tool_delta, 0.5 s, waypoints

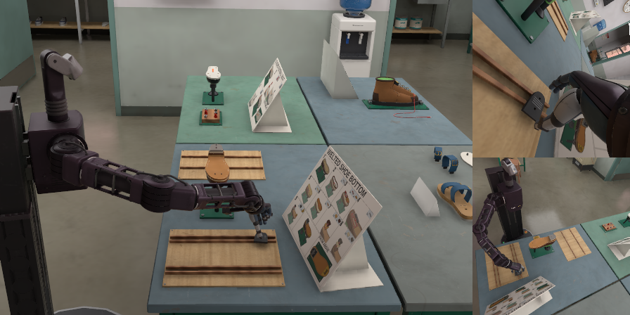R 99 920 1485, 29 96 -3, 14 -1 99, 66, tips 12 0 105, 20 79 105, 5 79 105, -8 34 55, -18 33 50. Base. Camera 970, 1 41 91, 100 -2 0

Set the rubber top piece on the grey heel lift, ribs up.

R509499531500500501501t500500500i500500500m500500500r500500500l500500500 B500500500
